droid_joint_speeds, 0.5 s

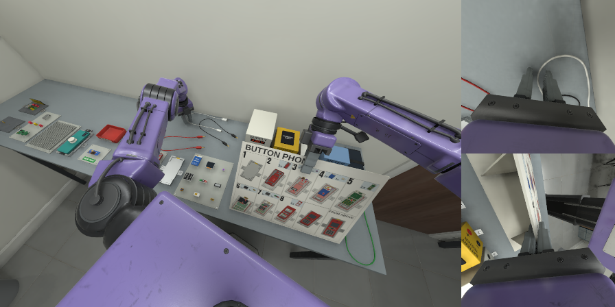R joints 107 15 75 80 -2 -130 6, 427 -38 232, -48 -12 -87, -84 -22 50, 7. L joints 97 31 -21 38 39 -70 -136, 539 606 12, 0 0 -100, 93 -37 0, 24. Torso joints 798. Base. Head 32 56. Camera 109 37 652, 47 30 -83, 53 -85 0

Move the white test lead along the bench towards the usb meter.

[0.00, 0.01, 0.00, 0.01, 0.00, 0.00, 0.00, 1.00, 0.02, -0.01, 0.00, 0.03, -0.01, 0.01, -0.01, 0.99, 0.000, 0.000, 0.000, 0.000, 0.00, 0.00]
